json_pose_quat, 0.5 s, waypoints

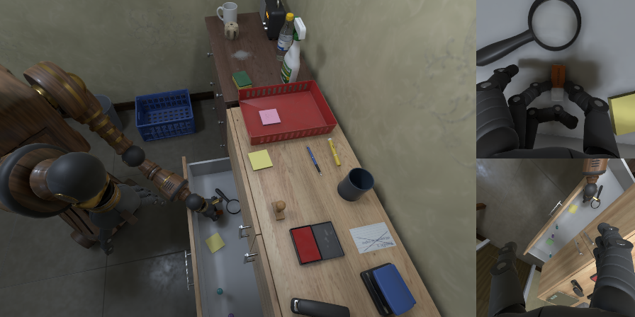R 653 31 708, 0 0 -100, 0 100 0, 126, tips 0 -75 145, 23 74 147, 0 74 147, -23 74 147. L 630 318 23, 24 29 -93, 76 -64 0, 17, tips 0 22 147, 23 -66 146, 0 -12 145, -23 22 97. Camera 940 26 1271, -27 44 -86, 83 55 2
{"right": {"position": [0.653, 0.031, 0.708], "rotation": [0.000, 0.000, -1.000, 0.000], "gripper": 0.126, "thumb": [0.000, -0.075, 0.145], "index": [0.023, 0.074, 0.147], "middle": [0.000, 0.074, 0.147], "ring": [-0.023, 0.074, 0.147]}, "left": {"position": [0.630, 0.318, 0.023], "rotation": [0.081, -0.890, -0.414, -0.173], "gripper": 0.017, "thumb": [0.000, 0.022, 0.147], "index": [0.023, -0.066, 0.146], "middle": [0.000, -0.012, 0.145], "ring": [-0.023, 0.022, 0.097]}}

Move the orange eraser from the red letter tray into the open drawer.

{"left": {"position": [0.630, 0.318, 0.021], "rotation": [0.081, -0.890, -0.414, -0.172], "gripper": 0.003, "thumb": [0.000, 0.016, 0.145], "index": [0.023, -0.065, 0.146], "middle": [0.000, -0.001, 0.140], "ring": [-0.023, 0.022, 0.098]}}
